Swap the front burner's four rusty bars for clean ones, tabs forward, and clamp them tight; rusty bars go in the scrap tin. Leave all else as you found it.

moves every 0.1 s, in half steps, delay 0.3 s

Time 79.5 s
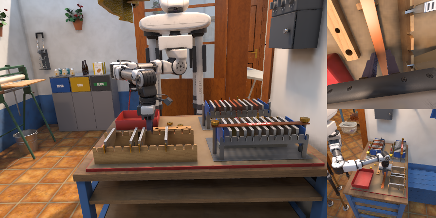C516 R482590459500600500497500400021e440529539

hold
hold
R500502500500500500515
hold
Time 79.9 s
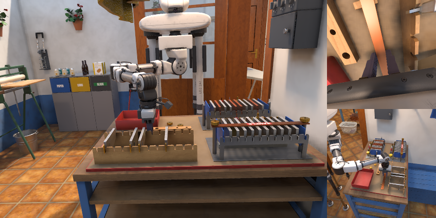C516 R482592459500600500497500400021e440531539

hold
hold
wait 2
R500482500
R500452500
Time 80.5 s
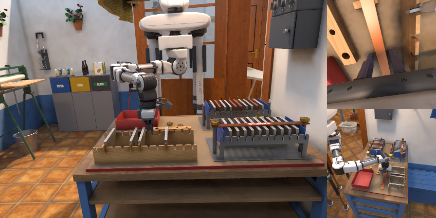C516 R482592459500600500497500400036e440531539

R500418500e502456500
R500394502e504442500
R510384505500504500500e508436499
R526386508500510500500
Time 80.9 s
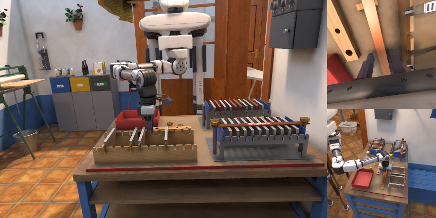C516 R482586459500600500497500400036e440529539

R555408515500520500477
R593442526500534500500e523460477
R620474536502546500500e530466468
R632492538502550500500e534470462
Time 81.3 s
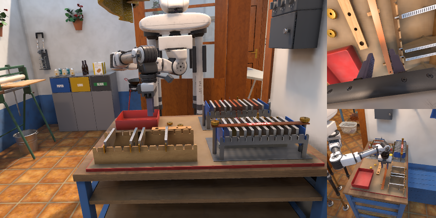C516 R485564460500600499492499400036e441517539

R636500541500552500500e541474456
R636502541500552498500e547474453
R636502541500552498500e555474449
R636500539500554498500e563470448
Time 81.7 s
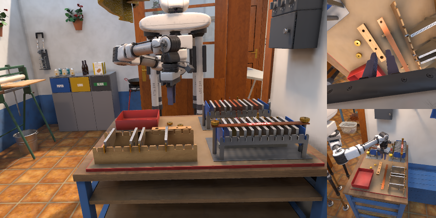C516 R509558467500600500462500407014e447510533

R636500539500554500500e573468447
R634500538500552498500
R634500538500552498500e586502437
R634500540500554498500e592504440
